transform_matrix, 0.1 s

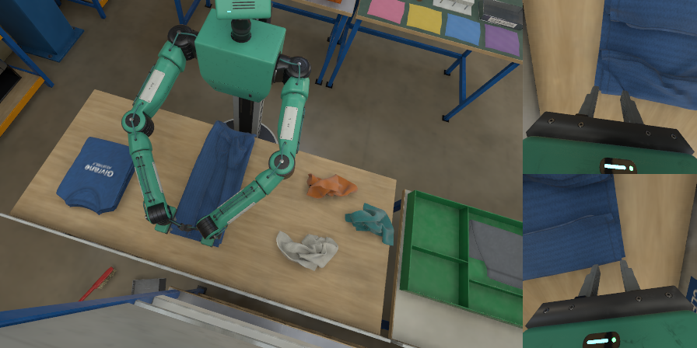R 766 -108 877, 0 0 -100, 100 -1 0, 36. L 765 90 881, 0 -1 -100, -100 0 0, 39. Base. Camera 914 263 2123, -38 -3 -93, -27 96 8
right matrix: 0.010 1.000 0.000 0.766 1.000 -0.010 0.002 -0.108 0.002 0.000 -1.000 0.877; gripper: 0.036
left matrix: -0.004 -1.000 0.002 0.765 -1.000 0.004 -0.007 0.090 0.007 -0.002 -1.000 0.881; gripper: 0.039
base: 0.000 0.000 0.000

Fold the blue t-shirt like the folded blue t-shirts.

right matrix: 0.010 1.000 0.001 0.766 1.000 -0.010 0.002 -0.103 0.002 0.001 -1.000 0.877
left matrix: -0.004 -1.000 0.004 0.766 -1.000 0.004 -0.005 0.097 0.005 -0.004 -1.000 0.880
